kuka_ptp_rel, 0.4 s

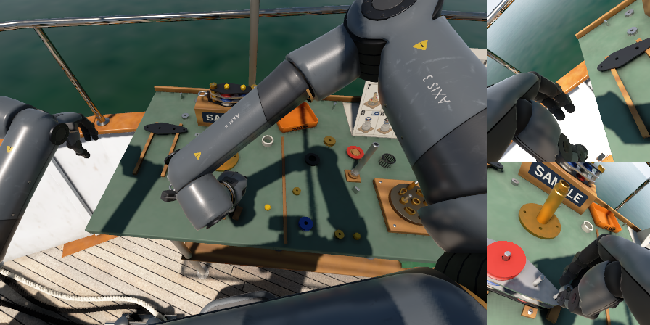R joints 101 30 -106 116 -116 85 -38, 388 -18 82, 0 0 -100, 86 -51 0, 6, tips 17 37 123, 25 59 124, 6 60 124, -14 43 56. L joints 14 46 -8 111 35 -78 24, 589 345 144, -1 2 -100, -100 0 1, 46, tips 17 -15 124, 26 -78 125, 6 -78 125, -13 -40 67. Torso joints 713. Base. Head -10 54. Camera 122 -13 608, 58 -10 -81, -17 -99 0

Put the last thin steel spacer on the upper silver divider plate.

R: PTP_REL {A1 -1.35, A2 -1.35, A3 -1.03, A4 -1.26, A5 -1.44, A6 -0.55, A7 0.73}
R: GRIP(0.0)
L: GRIP(46.8)
